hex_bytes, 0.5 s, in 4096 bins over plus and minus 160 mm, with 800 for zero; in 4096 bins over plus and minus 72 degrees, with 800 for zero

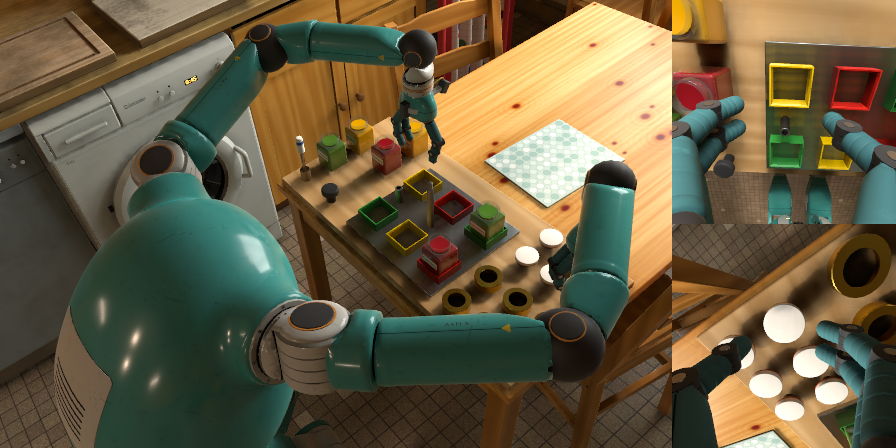R 344 926 692, 0 100 0, -99 0 -12, 57, tips 0 -38 146, 12 36 146, -12 36 146. L 81 861 1019, 0 100 1, 59 1 -80, 69, tips 0 43 145, 12 -42 146, -12 -43 146. Base. Camera 1747, -8 73 68, 99 11 0

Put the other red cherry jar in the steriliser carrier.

8008008008008008008BF8008008008008008008008008007DA3369047F37FB80F71D800800800800800800800800800800800800
